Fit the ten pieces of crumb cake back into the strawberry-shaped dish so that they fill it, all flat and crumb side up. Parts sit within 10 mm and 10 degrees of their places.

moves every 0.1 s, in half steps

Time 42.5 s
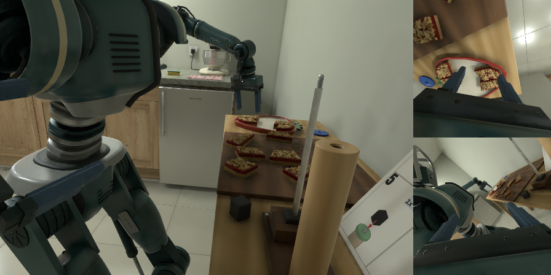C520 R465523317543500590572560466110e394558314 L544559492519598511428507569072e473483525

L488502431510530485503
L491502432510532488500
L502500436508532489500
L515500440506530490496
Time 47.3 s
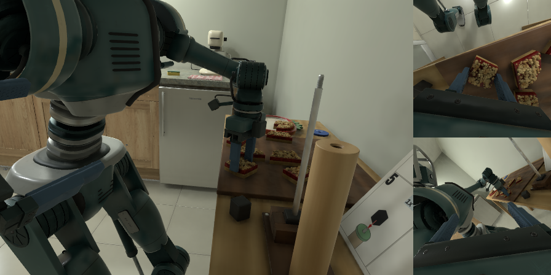C520 R465523317543500590572560466110e394558314 L526571399498600499563502578057e535525473

L500470500500500500495
L500462500
L500460500
L499474498
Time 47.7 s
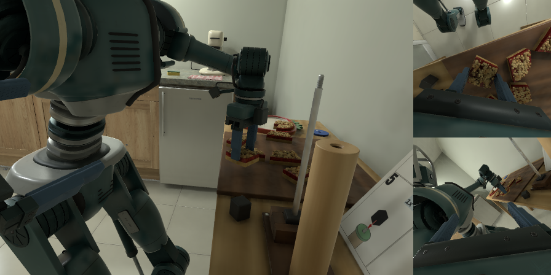C520 R465523317543500590572560466110e394558314 L526563399499600499563502578057e537522473

hold
L500500500
hold
L501500502
L505498509500496500500
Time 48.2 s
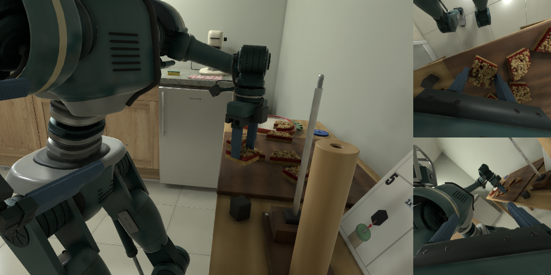C520 R465523317543500590572560466110e394558314 L526563399498600499563501578057e537521473

L509498518500490500500
L515496533500482500500
L521494543500474500500
L528494553500468500500
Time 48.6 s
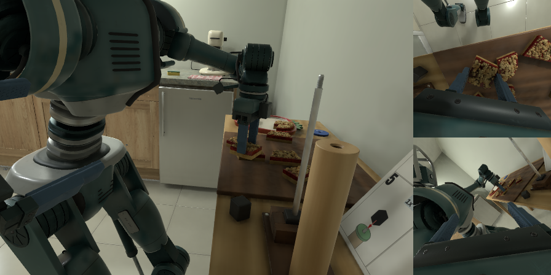C520 R465523317543500590572560466110e394558314 L530562406499600499550502587057e534520480

L533494562500464500500
L533494566502462499500
L533494566502462499500
L533494566500462500500
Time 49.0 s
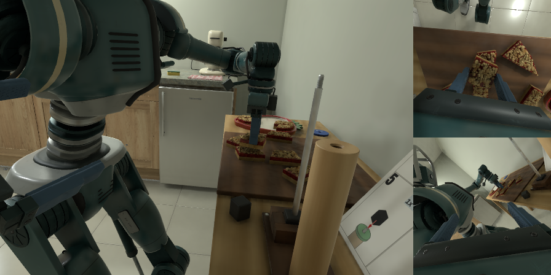C520 R465523317543500590572560466110e394558314 L537561420499600499524501597057e528517493

L533496566500462500500
L535496565502460499500
L536496567502460499500
L534496568500462500500
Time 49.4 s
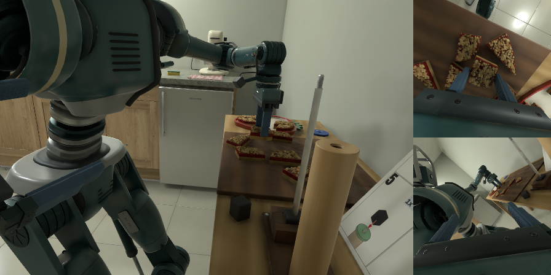C520 R465523317543500590572560466110e394558314 L545560435499600499494501600057e519513504

L533498566500462500500
L535498565500462500500
L535498565500462500500
L533498566502462499500
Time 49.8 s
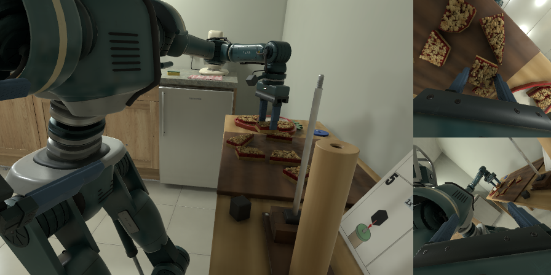C520 R465523317543500590572560466110e394558314 L552560449499600499466501594057e512509511

L531500567502462499500
L533500566500462500500
L535500565500462500500
L533500566502462499500
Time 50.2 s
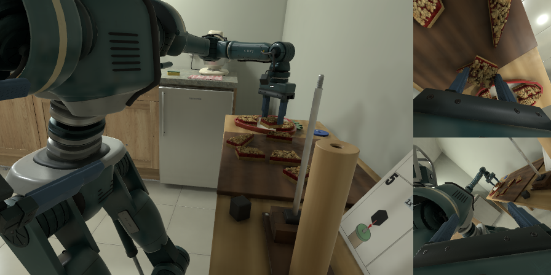C520 R465523317543500590572560466110e394558314 L560560463499600499441500580057e506506515

L533502566502462499500
L533502566500462500500
L533502566500460500500
L532502564499462498500
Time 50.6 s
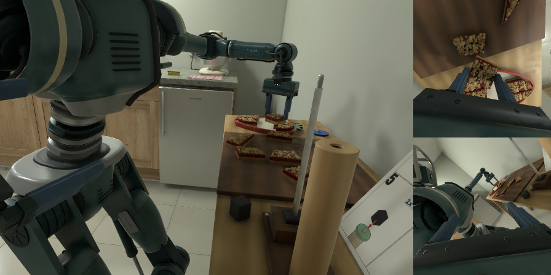C520 R465523317543500590572560466110e394558314 L567561477499600499420500560057e503505517

L535504565501462497500
L533504566502462499500
L533506566500462500500
L532506564500462500500
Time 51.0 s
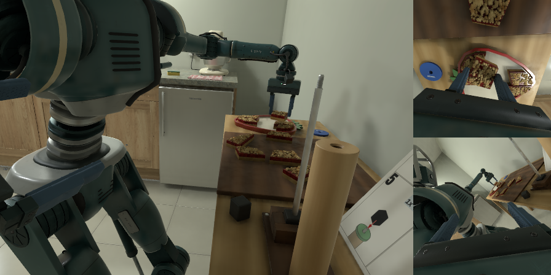C520 R465523317543500590572560466110e394558314 L574561490500600499407500538057e503505517

L534506564502462499500
L535506565502462499500
L532506564500462500500
L528506557500466500500
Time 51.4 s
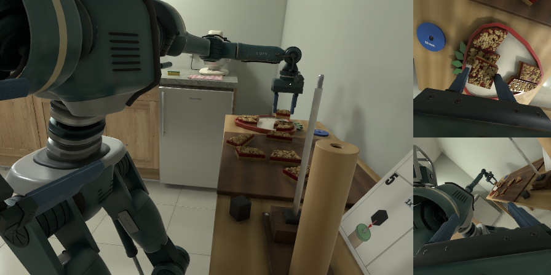C520 R465523317543500590572560466110e394558314 L582563505499600499400500506057e506507515

L524504549502472499500
L518504534502480499500
L512502523502486499500
L507502512
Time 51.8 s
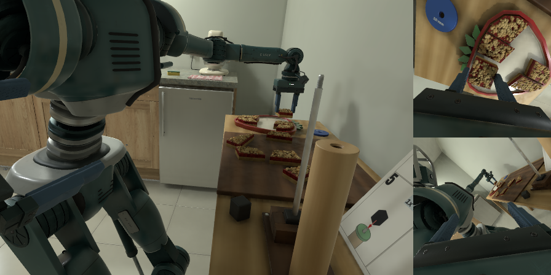C520 R465523317543500590572560466110e394558314 L585564512500600499400500492057e510508513

L502500504
hold
hold
L501506502
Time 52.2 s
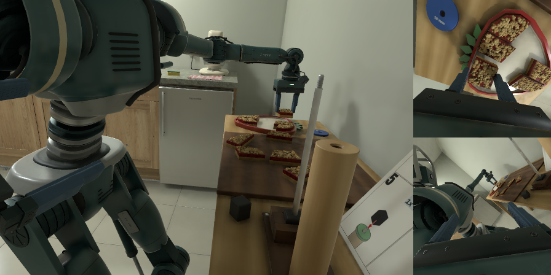C520 R465523317543500590572560466110e394558314 L585564512500600500400500493057e510508512

L502514504
L501520502
L502522499
L500522496
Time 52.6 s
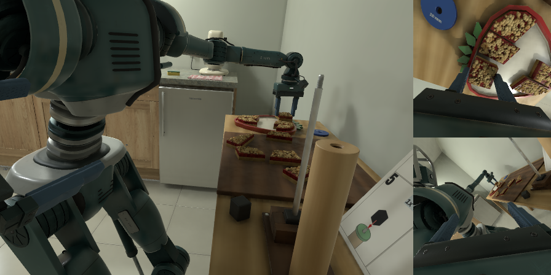C520 R465523317543500590572560466110e394558314 L586569513500600500400500493057e510509512

L499520494
L499520494
L501522497500500500515
L500514500500500500506
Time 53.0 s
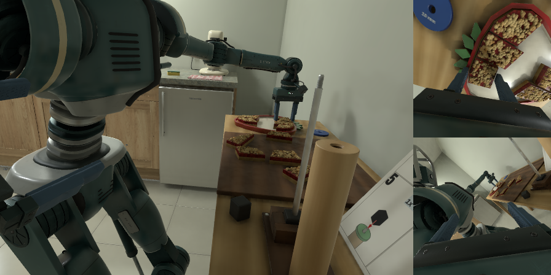C520 R465523317543500590572560466110e394558314 L586573512500600499400500492064e511511512

hold
hold
L500500500
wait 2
L500480500
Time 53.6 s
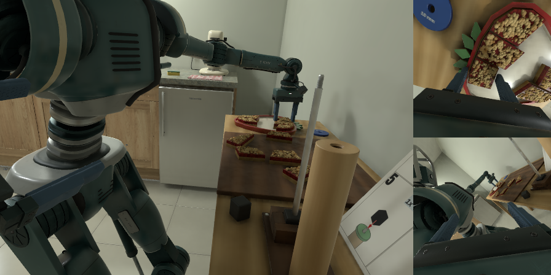C520 R465523317543500590572560466110e394558314 L586573512500600499400500492063e511511512

L499460498
L497446495501500497500
L493448490502502495495
L483458482504506491500
